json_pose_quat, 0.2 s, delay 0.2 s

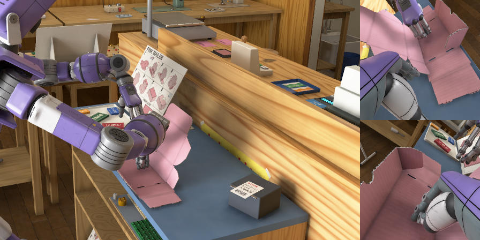R 483 -73 828, -3 0 -100, 8 100 0, 0, tips 12 49 120, 21 44 123, 2 49 124, -13 51 122. L 532 178 895, -2 9 -100, -16 98 9, 96, tips 15 12 123, 21 -104 125, 4 -106 125, -12 -107 122. Base. Camera -124 -1613 1670, 41 83 -37, 90 -43 3
{"right": {"position": [0.483, -0.073, 0.828], "rotation": [0.014, -0.041, -0.999, 0.002], "gripper": 0.000, "thumb": [0.012, 0.049, 0.120], "index": [0.021, 0.044, 0.123], "middle": [0.002, 0.049, 0.124], "ring": [-0.013, 0.051, 0.122]}, "left": {"position": [0.532, 0.178, 0.895], "rotation": [0.004, 0.078, -0.996, -0.043], "gripper": 0.096, "thumb": [0.015, 0.012, 0.123], "index": [0.021, -0.104, 0.125], "middle": [0.004, -0.106, 0.125], "ring": [-0.012, -0.107, 0.122]}, "base": [0.000, 0.000, 0.000]}

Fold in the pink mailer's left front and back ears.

{"right": {"position": [0.481, -0.085, 0.827], "rotation": [0.016, -0.041, -0.999, 0.002], "gripper": 0.001, "thumb": [0.016, 0.059, 0.115], "index": [0.021, 0.040, 0.121], "middle": [0.004, 0.045, 0.123], "ring": [-0.012, 0.051, 0.122]}, "left": {"position": [0.533, 0.181, 0.891], "rotation": [0.000, 0.087, -0.996, -0.035], "thumb": [0.016, 0.012, 0.123], "index": [0.021, -0.105, 0.124], "middle": [0.004, -0.107, 0.125], "ring": [-0.013, -0.107, 0.121]}}
